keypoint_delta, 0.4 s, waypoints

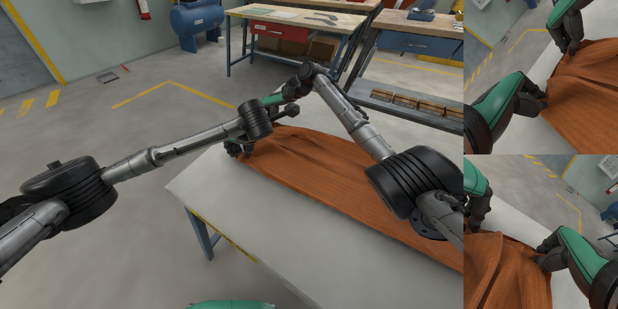R 117 403 507, -3 99 -11, -80 5 60, 0, tips 16 35 124, 22 49 125, 2 49 125, -13 47 122, -27 49 109. L 42 402 376, 13 99 0, 40 -5 -91, 0, tips 15 -36 124, 22 -50 126, 3 -50 126, -12 -47 122, -27 -49 109. Base. Head 0 36. Camera 420, 0 74 68, 100 0 0

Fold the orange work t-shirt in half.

R525480510500501497500501497t506546474i496473485m503486493r500500500l500500500 L511480493499500497499500498t506455473i496526486m502514492r500500500l500499500 B500500500 E500500
